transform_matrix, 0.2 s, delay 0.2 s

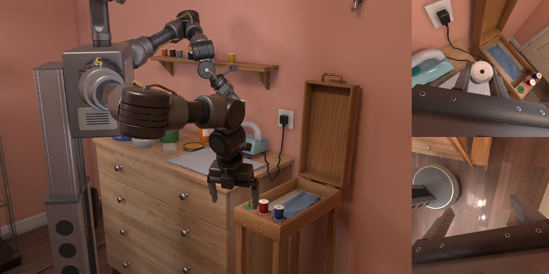R 442 -395 1007, 13 25 -96, 89 -45 0, 110. L 562 227 1140, 70 -9 -71, -13 -99 0, 32. Base. Camera 288 -1469 1519, 7 96 -29, 100 -8 -2
right matrix: 0.435 0.891 0.129 0.442 0.855 -0.453 0.252 -0.395 0.283 0.001 -0.959 1.007; gripper: 0.110
left matrix: 0.702 -0.133 0.700 0.562 -0.098 -0.991 -0.091 0.227 0.705 -0.004 -0.709 1.140; gripper: 0.032
base: 0.000 0.000 0.000

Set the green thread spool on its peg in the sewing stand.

right matrix: 0.435 0.891 0.129 0.442 0.855 -0.453 0.253 -0.396 0.284 0.001 -0.959 1.007
left matrix: 0.583 -0.562 0.587 0.538 -0.393 -0.827 -0.402 0.129 0.711 0.003 -0.703 1.054; gripper: 0.024
